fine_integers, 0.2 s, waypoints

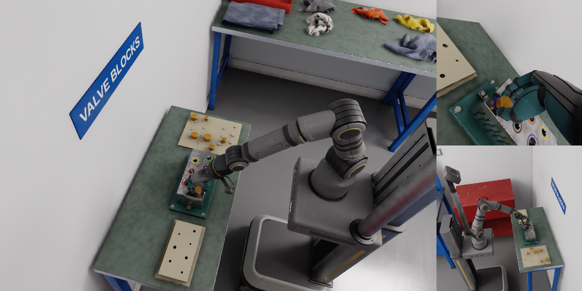R 507 176 103, 0 0 -100, 98 17 0, 19, tips 13 24 105, 20 55 105, 5 55 105. Base. Camera 391 687 1018, 8 -62 -78, -97 -24 9
50718,17556,10256,-20171,-24049,-49,1907,1253,2361,10451,2049,5530,10471,465,5526,10531,0,0,0

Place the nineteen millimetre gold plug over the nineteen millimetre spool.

50715,17562,10312,-20214,-24050,-36,2057,1266,2318,10431,2056,5616,10476,465,5620,10530,-23,0,13
